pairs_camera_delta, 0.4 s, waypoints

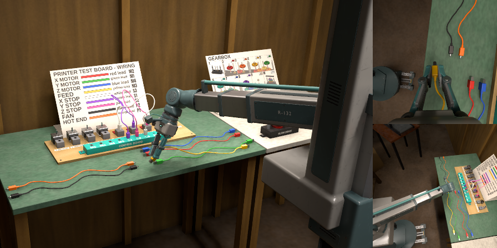R -120 112 1787, -39 91 12, -62 -36 69, 13. Base. Camera 1691, 4 -92 -40

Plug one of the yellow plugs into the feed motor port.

position x=-54 y=-25 z=+1 rotation rx=+22.1 ry=-5.1 rz=-21.3 grip=-13 | base forward=+0 left=+0 turn_left=+0.0
